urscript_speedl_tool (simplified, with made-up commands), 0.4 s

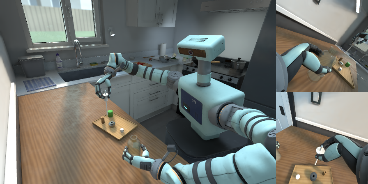R -153 317 631, 24 87 -44, -88 1 -47, 12, tips 13 26 105, 18 51 105, 3 50 105. L -7 446 432, -28 17 95, 96 0 28, 48, tips 13 -9 105, 18 -69 105, 3 -70 105. Base. Camera 525, 1 42 91, 100 -2 0

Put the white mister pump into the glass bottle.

right: speedl(in_tool([0.223, -0.031, 0.047, 0.23, 0.00, -0.39]), a=5)
right: rq_move(255)
right: set_thumb([0.000, 0.000, 0.000])
right: set_index([0.000, 0.000, 0.000])
right: set_middle([0.000, 0.000, 0.000])
left: speedl(in_tool([0.000, 0.000, 0.000, 0.00, 0.00, 0.00]), a=5)
left: rq_move(150)
left: set_thumb([0.000, 0.000, 0.000])
left: set_index([0.000, 0.000, 0.000])
left: set_middle([0.000, 0.000, 0.000])
set_base([0.000, 0.000, 0.000])
